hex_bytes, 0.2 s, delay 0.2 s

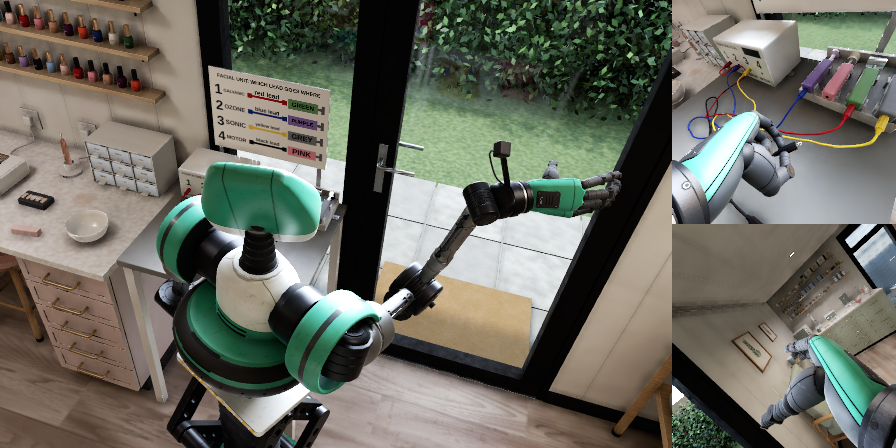R 505 589 880, 67 5 74, 73 -22 -65, 96, tips 15 -12 123, 21 106 124, 4 106 125, -13 107 122, -28 104 102. L -127 1236 1370, 35 93 15, 63 -11 -77, 0, tips 18 -36 105, 19 -57 107, 7 -45 62, -10 -43 56, -22 -42 51. Base. Camera 1294, 4 65 76, 100 -6 0

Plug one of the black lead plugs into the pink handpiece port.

8008008008008008000008008008008008008008008008008008008008008008008E47948B08B68275D3FFF800800800800800800800800800800800800800800800800800800
